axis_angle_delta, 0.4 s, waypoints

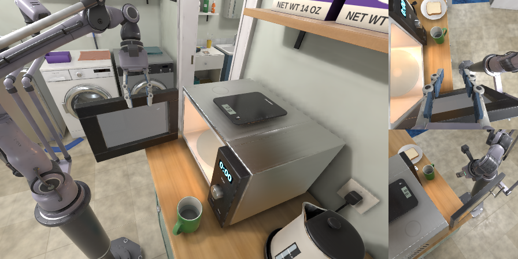R 312 32 1238, -5 -47 -88, -99 10 0, 44. Camera 265 -473 1531, 34 70 -63, 92 -38 7

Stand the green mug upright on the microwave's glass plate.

position: 4.3 -7.6 -5.5; rotation: -0.93 0.06 0.35 9.2; gripper: 8.2
